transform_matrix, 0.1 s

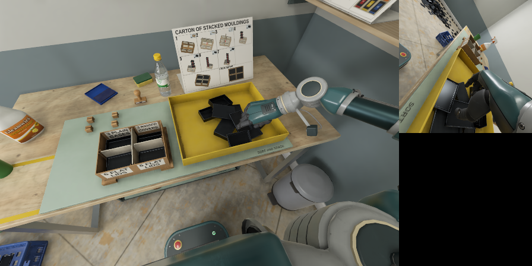R 413 -290 109, 30 10 -95, 7 99 13, 39, tips 15 10 124, 15 83 126, 6 44 74, -9 40 66, -21 39 60. Base. Camera 121 -24 578, 55 -14 -82, -26 -97 0
matrix: -0.953 0.070 0.296 0.413 0.105 0.989 0.103 -0.290 -0.286 0.129 -0.950 0.109; gripper: 0.039; thumb: 0.015 0.010 0.124; index: 0.015 0.083 0.126; middle: 0.006 0.044 0.074; ring: -0.009 0.040 0.066; little: -0.021 0.039 0.060
base: 0.000 0.000 0.000

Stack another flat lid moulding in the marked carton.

matrix: -0.894 0.347 0.284 0.431 0.389 0.915 0.108 -0.299 -0.222 0.207 -0.953 0.110; index: 0.016 0.083 0.125
